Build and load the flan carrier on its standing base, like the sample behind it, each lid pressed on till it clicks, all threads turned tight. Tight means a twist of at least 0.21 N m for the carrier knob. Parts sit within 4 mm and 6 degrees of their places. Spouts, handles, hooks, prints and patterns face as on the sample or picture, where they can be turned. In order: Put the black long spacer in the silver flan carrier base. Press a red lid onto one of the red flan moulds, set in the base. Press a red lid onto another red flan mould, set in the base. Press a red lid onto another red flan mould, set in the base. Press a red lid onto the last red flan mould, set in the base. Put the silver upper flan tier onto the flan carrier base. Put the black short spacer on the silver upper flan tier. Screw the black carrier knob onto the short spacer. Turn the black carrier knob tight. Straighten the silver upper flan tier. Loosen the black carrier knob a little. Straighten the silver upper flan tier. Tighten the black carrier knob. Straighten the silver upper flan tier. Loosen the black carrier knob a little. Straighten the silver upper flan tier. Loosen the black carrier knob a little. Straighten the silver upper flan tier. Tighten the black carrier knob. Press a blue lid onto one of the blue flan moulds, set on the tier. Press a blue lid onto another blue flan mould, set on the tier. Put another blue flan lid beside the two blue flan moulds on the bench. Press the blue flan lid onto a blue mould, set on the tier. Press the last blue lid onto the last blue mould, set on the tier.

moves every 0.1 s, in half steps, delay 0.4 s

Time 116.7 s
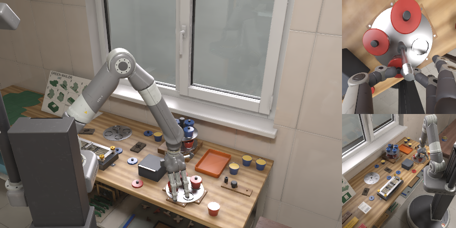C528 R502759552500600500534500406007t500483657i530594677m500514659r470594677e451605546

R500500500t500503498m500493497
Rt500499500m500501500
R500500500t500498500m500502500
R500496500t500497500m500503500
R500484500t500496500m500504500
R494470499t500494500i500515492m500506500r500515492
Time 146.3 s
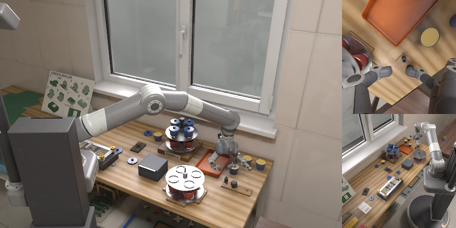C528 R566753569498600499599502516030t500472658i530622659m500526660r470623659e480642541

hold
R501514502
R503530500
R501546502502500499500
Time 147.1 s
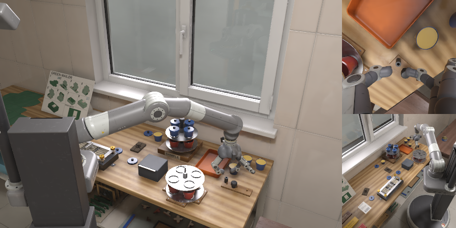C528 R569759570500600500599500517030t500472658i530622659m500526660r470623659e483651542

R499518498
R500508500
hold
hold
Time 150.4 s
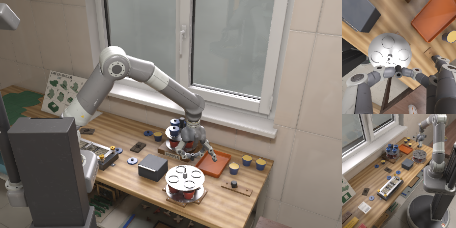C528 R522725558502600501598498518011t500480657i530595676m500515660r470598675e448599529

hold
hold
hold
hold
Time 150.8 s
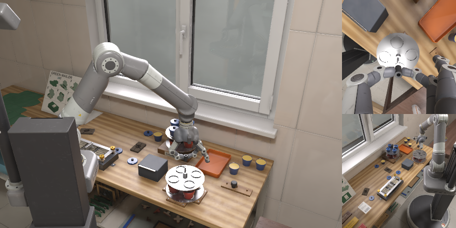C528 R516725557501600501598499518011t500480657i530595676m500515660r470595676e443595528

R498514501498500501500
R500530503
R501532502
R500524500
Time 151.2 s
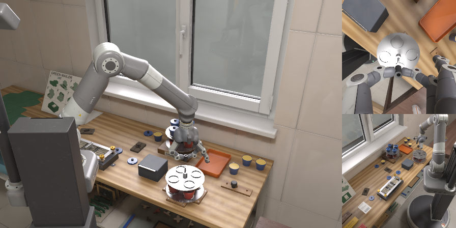C528 R516725556500600500598500518011t500480657i530595676m500515660r470595676e443596528

R499518498
R500516500
hold
hold
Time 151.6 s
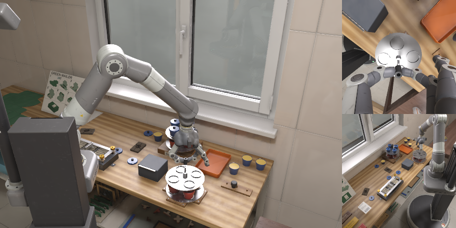C528 R516731557500600500598500518011t500480657i530595676m500515660r470595676e446598529

hold
hold
R500518500
R500534500
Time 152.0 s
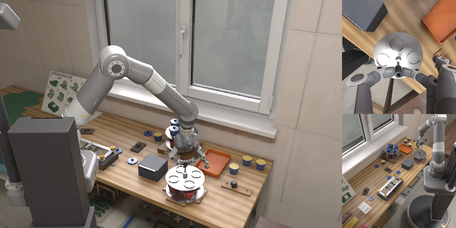C528 R516734557500600500598500518011t500480657i530595676m500515660r470595676e448599529

R500536500
R500526500
R500520500
R500516500
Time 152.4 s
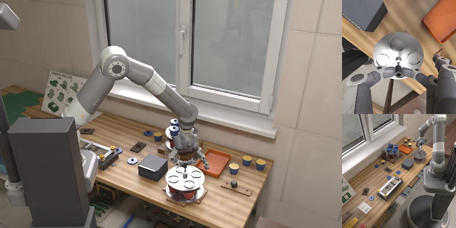C528 R516736557500600500598500518011t500480657i530595676m500515660r470595676e448599530

R500510500
R500504500
hold
hold
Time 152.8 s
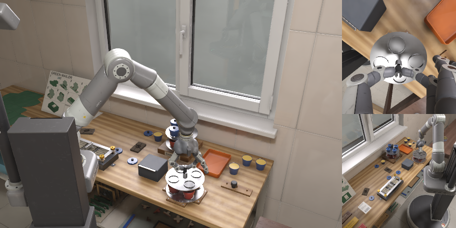C528 R516742557500600500598500518011t500480657i530595676m500515659r470595676e452602530

R500500500t500503499m500494497
R500496500t500500501m500499500
R500484500t500498500m500501500
R500466500t500497500m500502500
R506440501500498500500t500496499m500503499
R513426501500496500500t500492501i500508496m500509500r500508496
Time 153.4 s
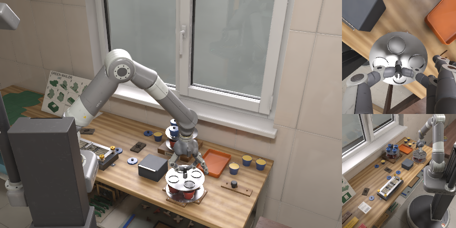C528 R516743557500600500598500518011t500480657i530595676m500515659r470595676e452603531

R537444504500492500500t500488501i500517491m500515500r500519490e496498488
R565474506500490500500i500522486r500520488
R587506505500488503500t500494500i500519487r500517488
R593528508501486502500i500512490r500512491
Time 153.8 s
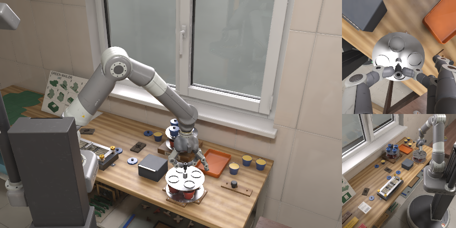C528 R516735557500600500598500519017t500477658i530595676m500517660r470595676e448599530

R592542509500486500500i500507494r500508493
R591546507499486498500i500503497
R591550507500486497500i500503497r500501499
R589552506500486497500r500503497
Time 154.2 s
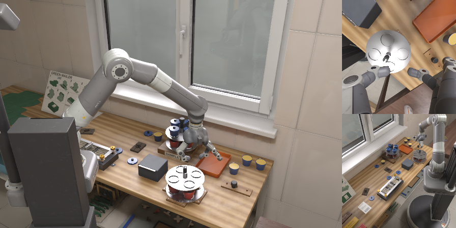C528 R529728558500600500597500526041t500466658i530617664m500531660r470616664e453603529

R589552506500486497500r500503497
R586552508500486497500i500503497r500505496
R579548508500488497500i500503497r500503497
R573544507500488497500i500503497
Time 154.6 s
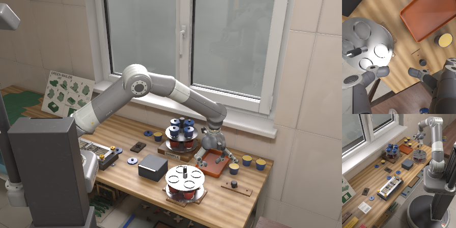C528 R549738559499600500593501536043t500465658i530620661m500532660r470620661e469620531

R557534504500490497500i500504497r500505496
R538524503500494497500r500505496
R520510501
R507504500i500505496
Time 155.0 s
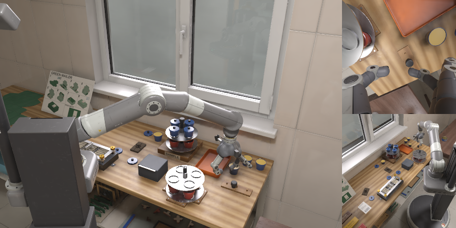C528 R568749561499600500589501545043t500465658i530617663m500532660r470621660e481642535

R503500500i500505496
Ri500504496
hold
Ri500503497
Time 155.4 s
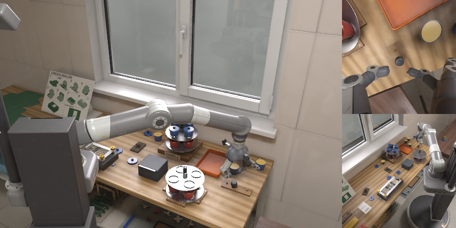C528 R577754561499600500587501550043t500465658i530620662m500532660r470623658e485657537

R498504501i500503497
R500516500
R501532502i500505496
R501548502
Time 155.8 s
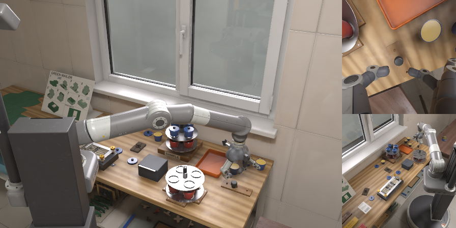C528 R577754561500600500587500550043t500465658i530621660m500532660r470624657e485658537

R498554501i500503497
R500544500
R500530500
R500522500
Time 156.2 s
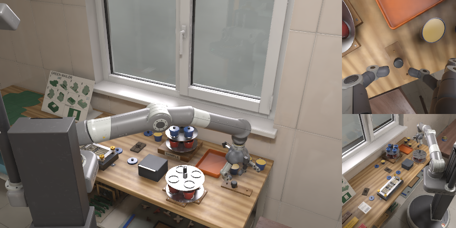C528 R577759561500600500587500550043t500465658i530623658m500532660r470624657e486660537

R500516500
hold
hold
hold
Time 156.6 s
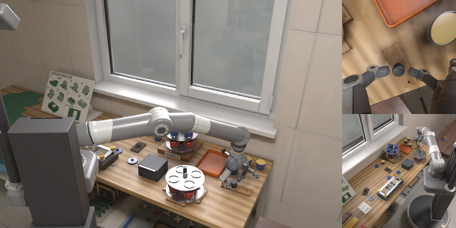C528 R577768561500600500587500550043t500465658i530625657m500532660r470624657e487666538

hold
Rt500507499m500495500
hold
hold
Rt500504500m500495500
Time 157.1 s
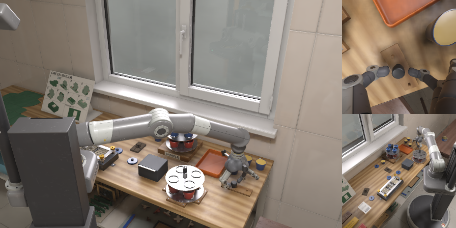C528 R577770561500600500587500550043t500465658i530625657m500532660r470624657e487668538

Rm500495500
Rt500502500m500495500
Rt500503500m500495500
Rt500500499m500498499
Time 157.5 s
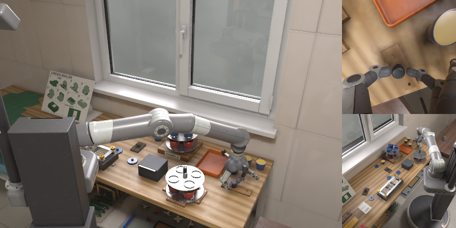C528 R577770561500600500587500550033t500471658i530625657m500527660r470624657e487668538

Rt500506496i500495504m500488494r500497502
Rt500513493i500493506m500479488r500494505
R500496500t500516492i500493506m500475485r500493506
R500480500i500492506m500476487r500492506
R497462495500494500500t500517492i500492506m500475486r500492506
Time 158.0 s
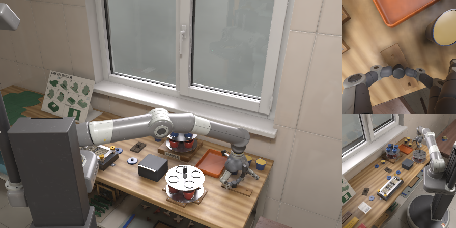C528 R577770561500600500587500550027t500473658i530625657m500523660r470624657e487668538

R489450481500482500500i500492505r500492506e493440473
R480448465500472500500i500492505r500492505
R475450449500466500500i500492505m500474486r500492505
R470456443501464502500i500492505r500492505
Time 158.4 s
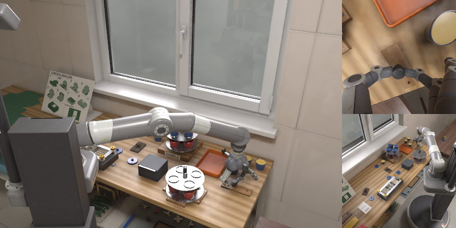C528 R577767561500600500586500550023t500475657i530615664m500521658r470615665e487667538

R468462440501464502500i500492505r500492504
R466466438500466500500t500516492i500492504
R466466438498466501500
R466464438498466501500i500496502m500474485r500495502
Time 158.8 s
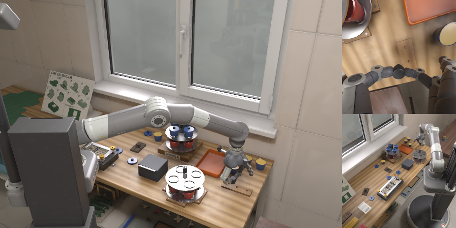C528 R573756553501600500573500568023t500475657i530606671m500521659r470606671e485651531

R466464441500464503500
R464462442500464503500
R459458448500466500500
R455454456500466500500e459442480
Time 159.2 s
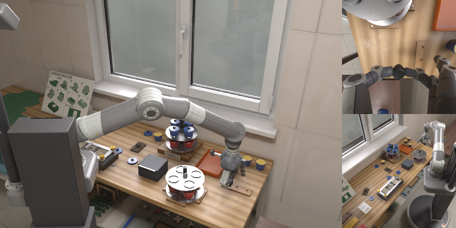C528 R565748539501600500552500585023t500475657i530597675m500521659r470598675e480636520

R450452467500466503500e455440502
R446450482500466503500e454440515
R446450499498464501500e450440523
R445450512498464501500e449444525
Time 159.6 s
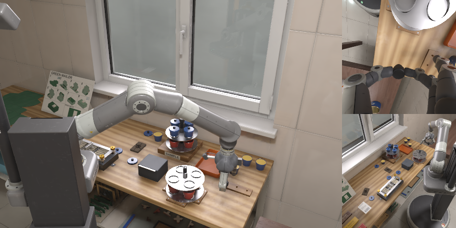C528 R557740527501600500527499596023t500475657i530596676m500521659r470595676e472625510

R445452529500466503500e452452522
R449456538500466503500
R453460548501466502500
R453464552501466502500
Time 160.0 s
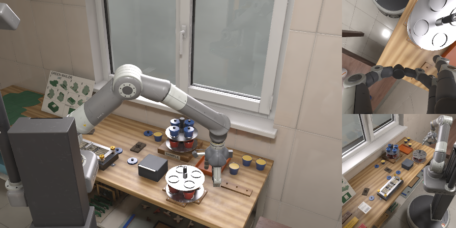C528 R545729524501600500499500600023t500475657i530596676m500521659r470595676e461611512

R454468556498464501500
R455472558498464501500
R455476558501464502500
R455488558501466502500
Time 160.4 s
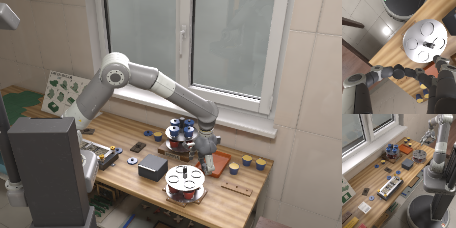C528 R534719533501600500473500596023t500475657i530596676m500521659r470595676e451601516

R455506558500466500500
R459526553500466500500
R472544537501468502500
R485550520501472502500
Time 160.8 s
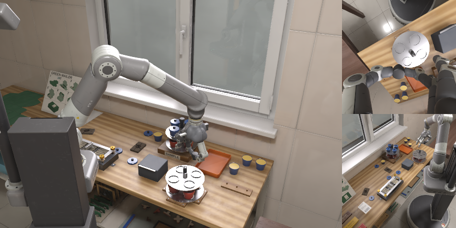C528 R524714546500600500448500585023t500475657i530596676m500521659r470595676e443595519

R494540509501480502500
R497522502500490500500
R500508500
hold
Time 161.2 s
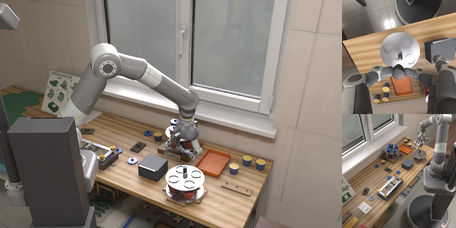C528 R516721556500600500428500569023t500475657i530596676m500521659r470595676e442595521

hold
hold
R496512498
R494524495
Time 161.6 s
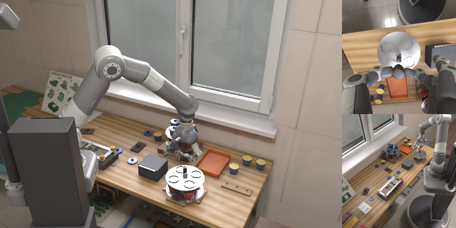C528 R516725556500600500423500564023t500475657i530596676m500521659r470595676e445597521

R497526495
R499522498
R500518500
R500516500
R499514498
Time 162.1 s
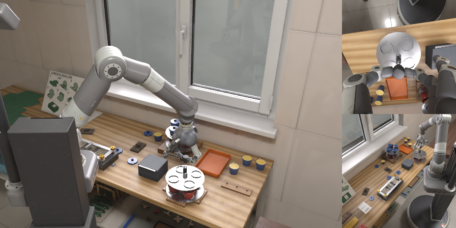C528 R515728556500600500423500564023t500475657i530596676m500521659r470595676e446597521

R499512498
R500506500
hold
hold
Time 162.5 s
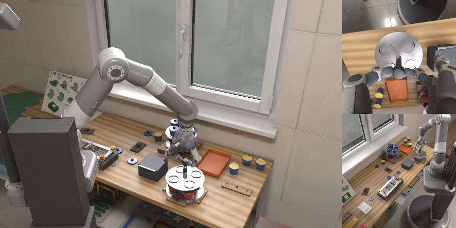C528 R515732556500600500423500564023t500475657i530596676m500521659r470595676e448599522

R500502500500544500500
R500502500500590500500
R500502500500610500500e493496525
R500502500500610500500
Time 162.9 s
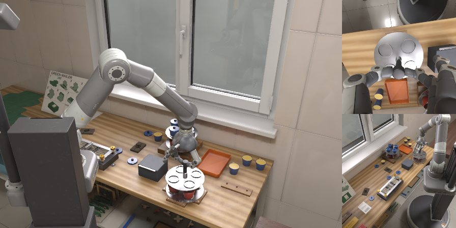C528 R515734556500600500423500564022t500475657i530596676m500521659r470595676e449599522

R499502498500610500500
R500502497500610500500
R500502497500610500500
R499502496500610500500
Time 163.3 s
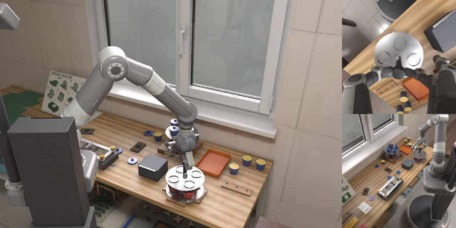C528 R515734556500600500477500597022t500475657i530596676m500521659r470595676e448599526

R499502496500610500500
R498502497500610500500
R497502495500610500500e494502526
R497502495501612502500
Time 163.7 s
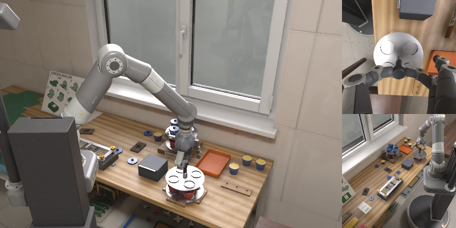C528 R515734556500600500556499583022t500475657i530596676m500521659r470595676e446598532

R497502495501612502500
R496502498500610500500
R496504498500610500500
R494504499501610502500
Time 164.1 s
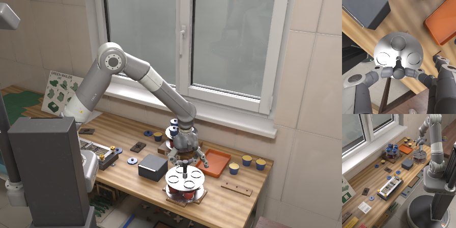C528 R516734556501600500599499514022t500475657i530596676m500521659r470595676e444598539

R493502497501610502500
R494502499500610500500e492506530
R494502499500610500500
R494502499500610500500
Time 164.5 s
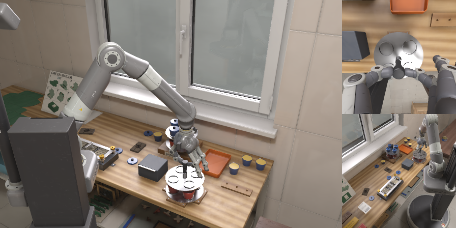C528 R516734556501600500577500436022t500475657i530596676m500521659r470595676e442599546

R493502500500610500500
R494502502500610500500
R494502502500610500500
R494502502500608500500e490518541
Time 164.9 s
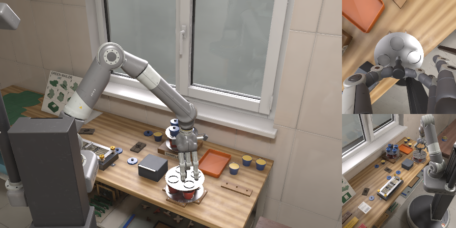C528 R516734556500600500505500400022t500475657i530596676m500521659r470595676e440600553

R495502503500608500500
R497502502500610500500
R498502504500610500500
R498502504500606500500e489528547
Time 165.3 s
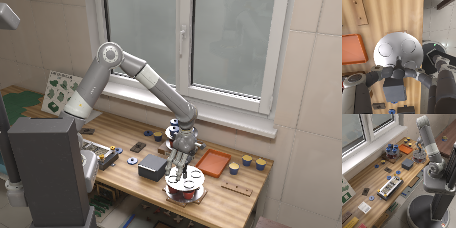C528 R516734555500600500429500429022t500475657i530596676m500521659r470595676e438603563

R498502504500586500500
R500502503500568500500
R500502503500558500500
R500502503500550500500e490538546
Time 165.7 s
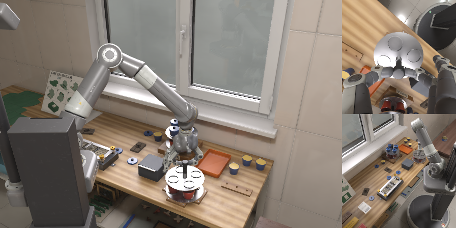C528 R515734555500600500400500504022t500475657i530596676m500521659r470595676e436609573

R501502502500530500500
hold
R501502502
hold
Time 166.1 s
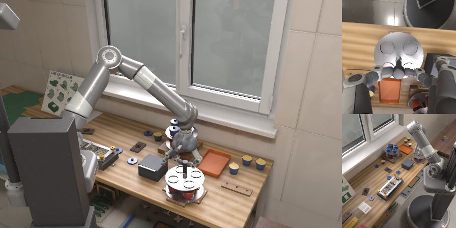C528 R515734555500600501415499552022t500475657i530596676m500521659r470595676e434614580

Rt500511495i500499500m500480490
Rt500503499i500499500m500493498
Rt500499500i500501500m500500501
Rt500498500i500501500m500501500
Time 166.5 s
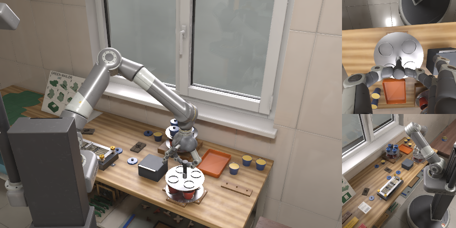C528 R515734555500600500420500560022t500475657i530596676m500521659r470595676e433618585

Rt500497500m500502500
Rt500496500i500501499m500504500r500502499
R501502502t500495500i500515492m500506500r500515492
Rt500496501i500520488r500517491
Rt500499501i500520486r500516490
Ri500514489m500501501r500515489
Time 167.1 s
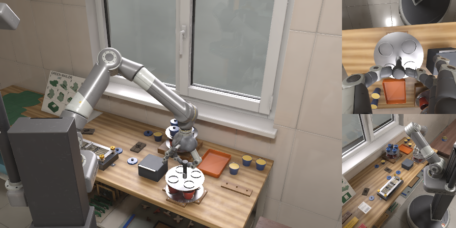C528 R515734556500600500420500559028t500472657i530596676m500524659r470595676e433618585

R500500500500490500500i500510492r500513490
R500500500500450500500i500506495
R500500500500412500500r500505496
R499498498500396500500
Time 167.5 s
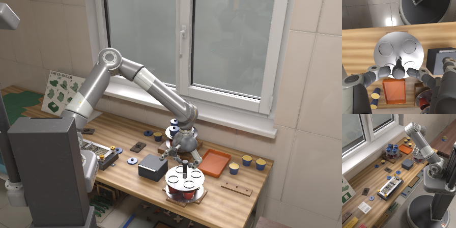C528 R515734556500600500419500559037t500469658i530616664m500529660r470612666e434618585

R500498500500394500500i500501499
R500500500500394500500
R500500500500396500500
R500498500502396499500
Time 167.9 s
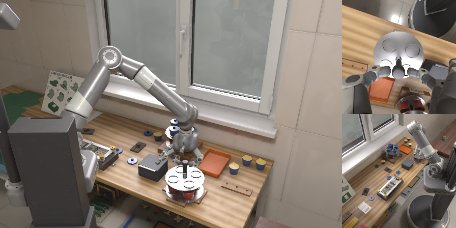C528 R515734556500600500402500517037t500469658i530624658m500529660r470624658e435614580

R500498500502394499500
R500500500500394500500e512478450
R500500500500396500500
R500498500500396500500
